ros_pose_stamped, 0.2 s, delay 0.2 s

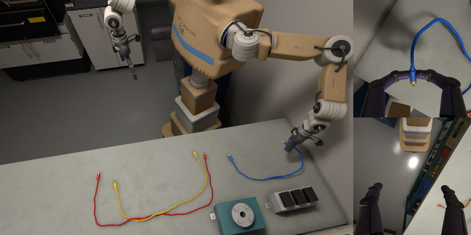R 408 -29 331, 0 0 -100, 0 100 0, 126, tips 0 -74 146, 0 74 147. L -97 612 74, 2 -5 -100, 92 39 0, 7, tips 0 13 128, 0 -10 129. Base. Camera 561 694 941, -27 -49 -83, -86 52 -3
right_pose: {position: {x: 0.4083, y: -0.0287, z: 0.3310}, orientation: {x: 0.000, y: -1.000, z: 0.001, w: 0.001}}
right_gripper: {position: 0.1261}
right_thumb: {thumb_x: 0.0000, thumb_y: -0.0744, thumb_z: 0.1461}
right_index: {index_x: 0.0000, index_y: 0.0736, index_z: 0.1467}
left_pose: {position: {x: -0.0969, y: 0.6120, z: 0.0743}, orientation: {x: 0.551, y: 0.834, z: -0.015, w: 0.020}}
left_gripper: {position: 0.0069}
left_thumb: {thumb_x: 0.0000, thumb_y: 0.0135, thumb_z: 0.1285}
left_index: {index_x: 0.0000, index_y: -0.0100, index_z: 0.1286}
base: {forward: 0.0000, left: 0.0000, turn_left: 0.000}

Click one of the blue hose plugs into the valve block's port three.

right_pose: {position: {x: 0.4083, y: -0.0289, z: 0.3303}, orientation: {x: 0.000, y: -1.000, z: 0.001, w: 0.001}}
left_pose: {position: {x: -0.0528, y: 0.6186, z: 0.0805}, orientation: {x: 0.219, y: 0.975, z: -0.008, w: 0.025}}
left_gripper: {position: 0.0000}
left_thumb: {thumb_x: 0.0000, thumb_y: 0.0004, thumb_z: 0.1204}
left_index: {index_x: 0.0000, index_y: 0.0093, index_z: 0.1163}
base: {forward: -0.0001, left: 0.0001, turn_left: 0.000}
